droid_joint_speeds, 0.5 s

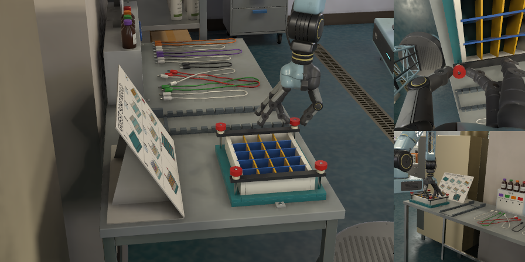R joints -21 31 11 138 -39 11 68, 437 221 987, 5 1 -100, 100 0 5, 26, tips 0 -26 175, 30 100 175, 0 23 178, -30 107 171. Torso joints 661. Base. Camera 571 1829 1736, 9 -89 -44, -100 -9 -2

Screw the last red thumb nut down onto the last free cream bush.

[-0.39, 0.00, -0.40, -0.05, 0.95, 0.05, 1.16, 0.93, 0.000, 0.000, 0.000, 0.000, 0.000, 0.000, 0.000, 0.000, 0.000, 0.000, 0.000, 0.000, 0.000, 0.000, 0.000, 0.000]
